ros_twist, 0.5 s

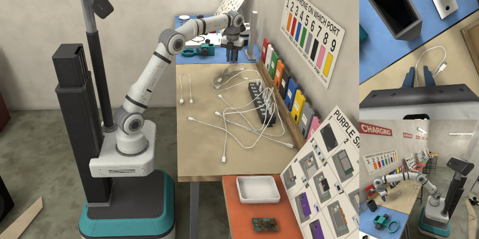R 579 364 44, 2 5 -100, 89 -46 0, 22. Base. Camera 280 -1175 772, 1 81 -59, 100 -2 -1

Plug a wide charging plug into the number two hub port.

twist: {linear: {x: -0.045, y: -0.090, z: 0.125}, angular: {x: -0.29, y: 0.14, z: 0.13}}
gripper: {position: 0.046}
cmd_vel: {linear: {x: 0.000, y: 0.000}, angular: {z: 0.000}}
